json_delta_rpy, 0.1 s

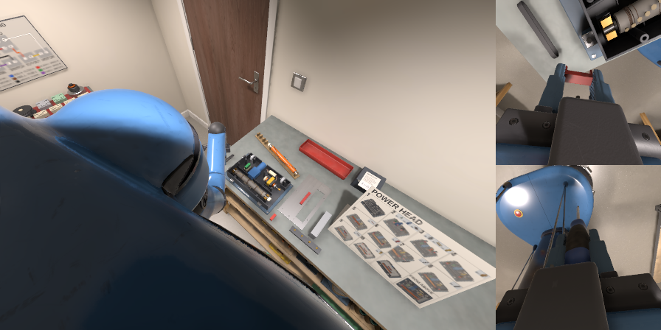R 139 -220 797, 0 0 -100, -9 -100 0, 30. L 395 539 935, 0 0 -100, -62 -78 0, 36. Base. Head 44 56. Camera 81 49 1728, 40 39 -83, 69 -72 0

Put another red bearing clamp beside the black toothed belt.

{"right": {"grip": 0.00}, "left": {"position": {"x": -3.4, "y": 7.5, "z": -1.6}, "rotation": {"roll": -0.1, "pitch": 0.0, "yaw": 6.2}, "grip": 0.00}}
